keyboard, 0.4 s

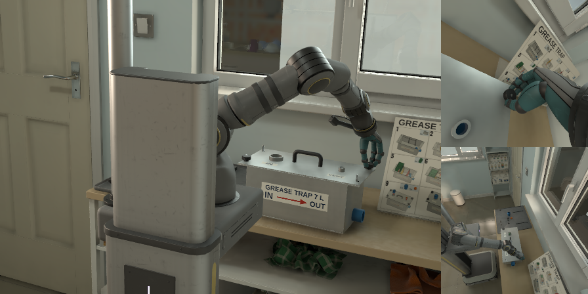R 440 520 1669, -1 100 -1, 77 1 64, 19, tips 10 25 104, 18 56 105, 4 55 104. Base. Camera 692, 1 28 96, 100 -3 0

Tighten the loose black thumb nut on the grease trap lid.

> d1 r1 e40 x13 thumb -1 -17 7 index 1 11 4 middle 0 6 2
